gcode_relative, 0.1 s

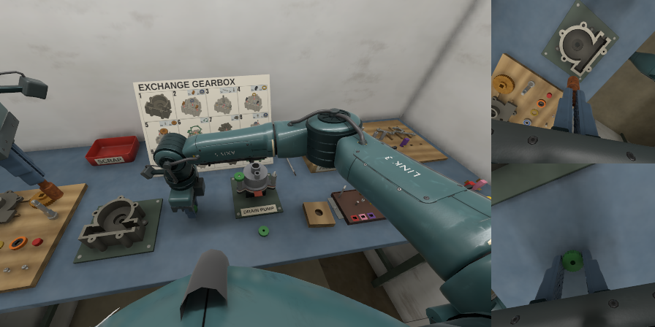R 419 90 892, 0 1 -100, 100 -10 -1, 26. L 391 328 1101, 1 0 -100, -91 -42 -1, 5. Base. Head -9 45. Camera 110 -12 1356, 70 -11 -70, -15 -99 0

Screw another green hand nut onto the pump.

T1 G91 G1 X3.0 Y-4.8 Z18.4 A0.1 B0.0 C7.8 S0.3
T2 G91 G1 X0.0 Y0.0 Z0.0 A0.0 B0.0 C0.0 S0.0
